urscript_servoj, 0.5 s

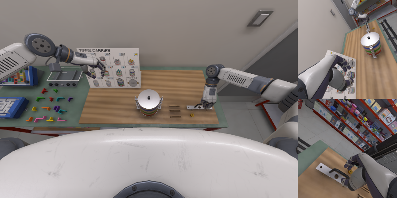R joints 62 58 -89 88 95 -98 -150, 394 -378 108, 0 0 -100, -100 1 0, 32, tips 15 23 124, 24 70 125, 6 70 125, -9 40 66, -22 39 60. L joints 69 76 -71 114 103 -57 -30, 467 272 305, -1 -1 -100, -47 88 -1, 28, tips 15 -25 124, 24 -68 125, 6 -69 125, -10 -40 66, -22 -40 59. Torso joints 877. Base. Head 0 63. Camera 113 0 718, 45 0 -89, 0 -100 0
servoj([1.0809, 1.0155, -1.5608, 1.5300, 1.6505, -1.7167, -2.6132]) # right
rq_move(170) # right
set_thumb([0.015, 0.023, 0.124]) # right
set_index([0.024, 0.070, 0.125]) # right
set_middle([0.006, 0.070, 0.125]) # right
set_ring([-0.009, 0.040, 0.066]) # right
set_little([-0.022, 0.039, 0.060]) # right
servoj([1.2001, 1.3282, -1.2370, 1.9934, 1.7969, -1.0027, -0.5243]) # left
rq_move(180) # left
set_thumb([0.015, -0.025, 0.124]) # left
set_index([0.024, -0.068, 0.125]) # left
set_middle([0.006, -0.069, 0.125]) # left
set_ring([-0.010, -0.040, 0.066]) # left
set_little([-0.022, -0.040, 0.059]) # left
set_torso([0.877])
set_base([0.000, 0.000, 0.0000])
set_head([0.0008, 1.1007])

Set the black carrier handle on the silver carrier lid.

servoj([1.0732, 0.9927, -1.5984, 1.4891, 1.6455, -1.6737, -2.6333]) # right
rq_move(199) # right
set_thumb([0.015, 0.028, 0.124]) # right
set_index([0.024, 0.063, 0.125]) # right
set_middle([0.006, 0.063, 0.125]) # right
set_little([-0.021, 0.039, 0.060]) # right
servoj([1.1984, 1.3280, -1.2381, 1.9931, 1.7959, -1.0004, -0.5253]) # left
rq_move(179) # left
set_little([-0.021, -0.040, 0.059]) # left
set_torso([0.878])
set_base([0.000, 0.000, 0.0002])
